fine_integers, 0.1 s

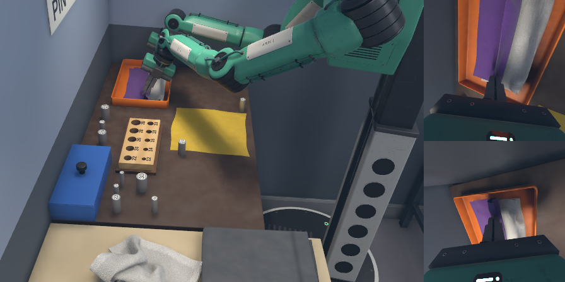R 721 -302 48, 40 8 -91, -90 -16 -41, 2. L 688 -129 48, 40 7 -91, -90 -17 -41, 2. Base. Camera 272 1252 899, 9 -80 -60, -98 -18 8
72092,-30157,4827,-21388,17905,-3765,190,68813,-12882,4768,-21565,17848,-3871,201,0,0,0

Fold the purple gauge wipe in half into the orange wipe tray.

71459,-30246,4089,-21388,17908,-3752,394,68201,-12996,4036,-21572,17845,-3871,435,-14,7,-4
